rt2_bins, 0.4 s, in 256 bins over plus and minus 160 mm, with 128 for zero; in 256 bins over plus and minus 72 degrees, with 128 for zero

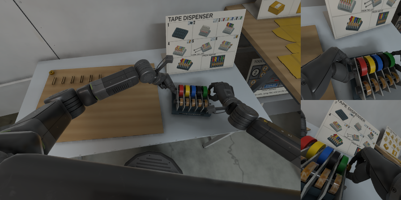R 477 -239 65, 45 15 -88, 88 4 47, 10, tips 15 29 124, 15 64 125, 7 44 70, -10 40 62, -21 40 56. L 474 -63 62, -28 -68 -68, -91 -4 42, 8, tips 15 -30 124, 15 -61 126, 6 -44 70, -10 -40 62, -21 -40 56. Base. Head 7 58. Camera 77 7 621, 50 7 -87, 12 -99 -1

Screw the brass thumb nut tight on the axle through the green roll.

0 131 128 128 126 174 127 255 128 128 128 128 128 128 128 128 125 128 129 126 127 129 126 126 127 128 131 78 127 255 128 128 128 128 128 128 128 128 125 128 127 126 128 128 126 128 128 128 128 128
